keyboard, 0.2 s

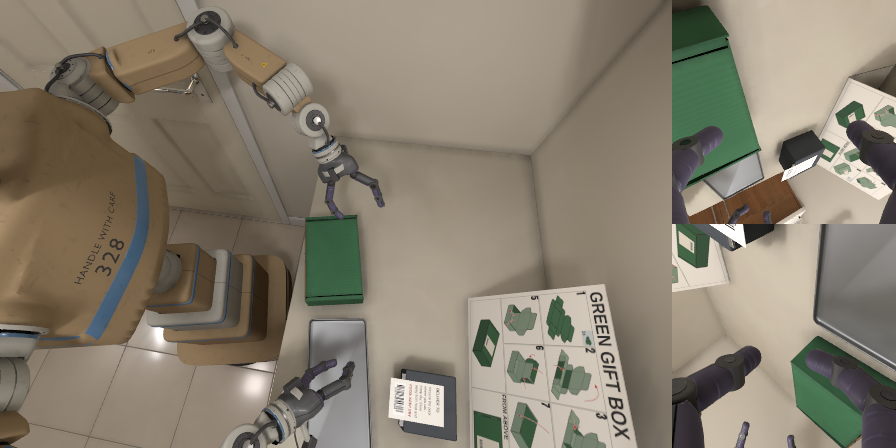R -19 693 -11, 62 60 50, -73 67 10, 32, tips 0 -25 146, 0 24 146. L 30 656 336, 43 76 -48, 88 -47 5, 92, tips 0 55 146, 0 -54 147. Base. Camera 1670, -4 91 41, 100 4 0

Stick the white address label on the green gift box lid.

R> d22 f10 s27 k1 q1 l8 x1 thumb 0 1 0 index 0 -1 0
